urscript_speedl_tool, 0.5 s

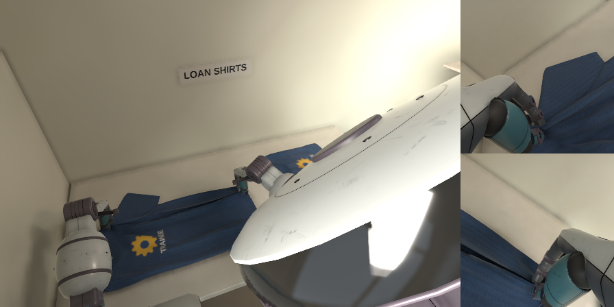R 46 916 896, -1 100 1, -33 -1 94, 0, tips 20 51 151, 25 71 154, 6 68 153. L -501 917 705, 0 100 0, 33 0 -95, 0, tips 21 -53 151, 33 -69 154, 6 -69 153. Base. Camera 959, 0 62 79, 100 1 0

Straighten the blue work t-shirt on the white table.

speedl(in_tool([0.002, -0.023, -0.088, 0.01, -0.01, 0.00]), a=5) # right
rq_move(255) # right
set_thumb([0.000, 0.000, 0.000]) # right
set_index([0.000, 0.000, 0.000]) # right
set_middle([0.000, 0.000, 0.000]) # right
speedl(in_tool([0.001, 0.029, -0.087, 0.00, 0.00, 0.00]), a=5) # left
rq_move(255) # left
set_thumb([0.000, 0.000, 0.000]) # left
set_index([0.000, 0.000, 0.000]) # left
set_middle([0.000, 0.000, 0.000]) # left
set_base([0.000, 0.000, 0.000])
